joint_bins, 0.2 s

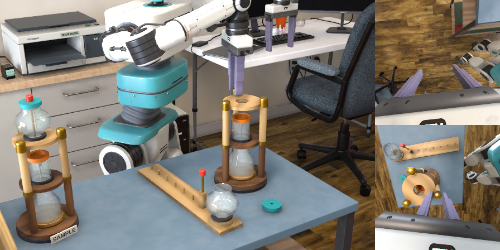R joints 105 45 -81 101 -75 107 -163, 438 -212 274, 0 0 -100, -67 74 0, 33. L joints 118 71 -98 105 -76 106 2, 400 381 258, 0 1 -100, -54 -84 0, 100. Torso joints 392. Base. Camera 950 -1609 779, -40 83 -39, 90 43 -2

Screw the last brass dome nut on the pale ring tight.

128 128 128 128 128 128 127 0 128 128 128 128 128 128 128 198 128 128 128 128
